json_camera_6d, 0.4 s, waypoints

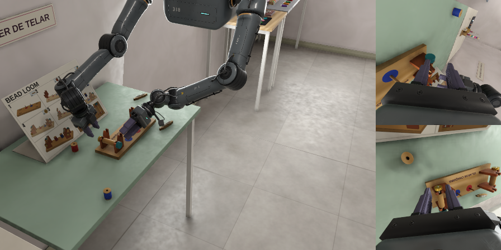R -401 22 1442, 14 59 80, 39 -77 50, 35. L -263 36 1440, -64 73 -25, -19 -47 -86, 41. Base. Camera 952, 1 -82 -57
{"right": {"position": [-0.401, 0.022, 1.442], "rotation": [-0.910, -0.239, 0.338, 0.389, -0.775, 0.498], "gripper": 0.035}, "left": {"position": [-0.263, 0.036, 1.440], "rotation": [0.744, 0.503, -0.439, -0.193, -0.467, -0.863], "gripper": 0.041}, "base": [0.000, 0.000, 0.000]}

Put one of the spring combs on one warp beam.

{"right": {"position": [-0.426, 0.024, 1.406], "rotation": [-0.994, 0.064, 0.090, 0.026, -0.656, 0.755], "gripper": 0.035}, "left": {"position": [-0.259, -0.048, 1.387], "rotation": [0.747, 0.498, -0.441, -0.199, -0.466, -0.862], "gripper": 0.041}, "base": [0.000, 0.000, 0.000]}
